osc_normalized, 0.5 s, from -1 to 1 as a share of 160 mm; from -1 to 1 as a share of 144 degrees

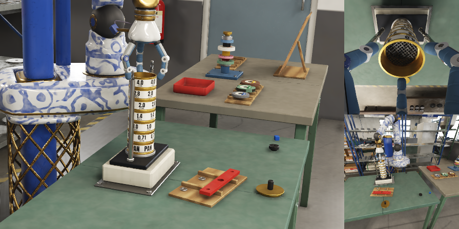R 93 -312 1047, -1 0 -100, 91 40 0, 83, tips 0 -49 146, 42 25 146, -43 25 147. Base. Camera -350 -1828 1384, 32 91 -28, 95 -32 4

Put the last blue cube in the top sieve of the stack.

[0.365, 0.215, 0.345, 0.001, -0.002, 0.017, 0.44, 0.000, 0.113, 0.001, -0.087, -0.051, 0.001, 0.086, -0.050, 0.001, 0.000, 0.000, 0.000]
